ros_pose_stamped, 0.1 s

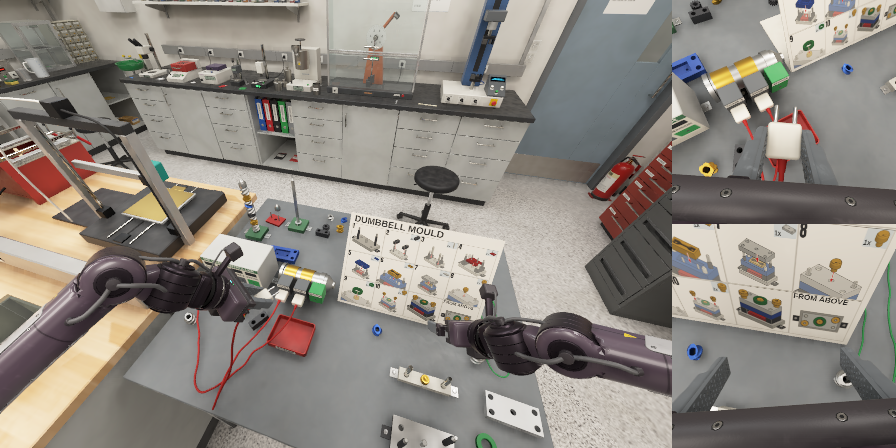R 385 -328 151, 54 -7 -84, -13 -99 0, 110. L 459 131 236, 33 -49 -80, -82 -57 1, 32. Base. Camera 137 -9 756, 73 -7 -68, -10 -100 0
right_pose: {position: {x: 0.3850, y: -0.3284, z: 0.1511}, orientation: {x: 0.957, y: -0.064, z: 0.283, w: 0.019}}
right_gripper: {position: 0.1100}
left_pose: {position: {x: 0.4592, y: 0.1313, z: 0.2358}, orientation: {x: 0.843, y: -0.438, z: 0.275, w: 0.148}}
left_gripper: {position: 0.0316}
base: {forward: 0.0000, left: 0.0000, turn_left: 0.000}

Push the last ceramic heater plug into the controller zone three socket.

right_pose: {position: {x: 0.3851, y: -0.3282, z: 0.1510}, orientation: {x: 0.957, y: -0.064, z: 0.284, w: 0.020}}
left_pose: {position: {x: 0.4871, y: 0.1739, z: 0.2242}, orientation: {x: 0.865, y: -0.393, z: 0.282, w: 0.133}}
left_gripper: {position: 0.0000}
base: {forward: 0.0001, left: -0.0001, turn_left: 0.000}
